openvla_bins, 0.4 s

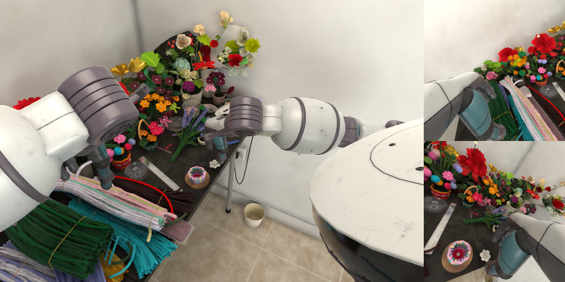R 14 33 950, -2 73 68, -37 -64 67, 49, tips 22 24 153, 30 93 154, 6 94 154. L -255 68 605, -1 73 68, 92 28 -28, 71, tips 21 -12 153, 30 -103 155, 5 -103 155. Camera 750, 1 -73 -68

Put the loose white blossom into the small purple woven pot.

128 132 134 128 128 128 107 128 128 128 128 128 128 128 127 128 128 128 128 128 128 128 152 128 128 128 128 128 128 128 128 128
